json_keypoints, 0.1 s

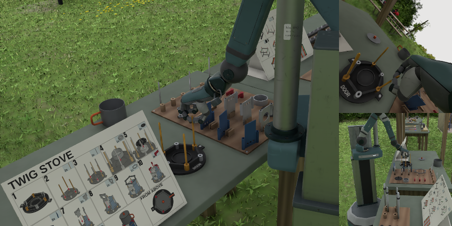R 122 473 101, 2 11 -99, 16 98 11, 0, tips 18 38 106, 19 53 109, 6 45 63. Base. Camera -865 66 737, 78 38 -49, 39 -92 -10
{"arm": {"points": [119.3, 460.0, 219.9, 120.3, 463.7, 99.5, 123.5, 483.3, 101.8], "thumb": [17.7, 37.7, 105.6], "index": [18.8, 53.0, 109.1], "middle": [6.1, 44.9, 63.1]}, "base": [0.0, 0.0, 0.000]}

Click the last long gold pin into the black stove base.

{"arm": {"points": [120.1, 460.7, 217.7, 121.2, 464.6, 97.4, 124.3, 484.2, 99.7], "thumb": [20.2, 57.6, 93.1], "index": [24.1, 32.4, 92.2], "middle": [6.1, 45.0, 63.6]}, "base": [0.1, 0.0, 0.000]}
